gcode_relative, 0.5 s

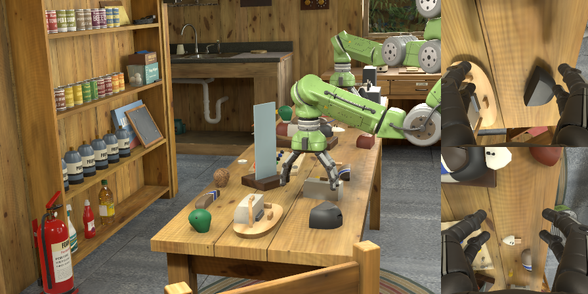R 319 -609 969, 0 0 -100, -97 26 0, 79, tips 19 -48 147, 18 48 147, -18 47 147, -18 -48 147. L 492 44 890, 0 0 -100, -94 33 0, 125, tips 18 71 147, 18 -70 146, -18 -70 146, -18 71 147. Base. Camera 606 1625 1375, 8 -97 -23, -100 -7 -4

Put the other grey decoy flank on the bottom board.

T1 G91 G1 X0.4 Y0.4 Z0.2 A0.0 B0.0 C0.0 S79.8
T2 G91 G1 X0.2 Y0.5 Z-0.1 A0.0 B0.0 C0.0 S125.3
M100 (base) -48.3 -87.1 -4.6
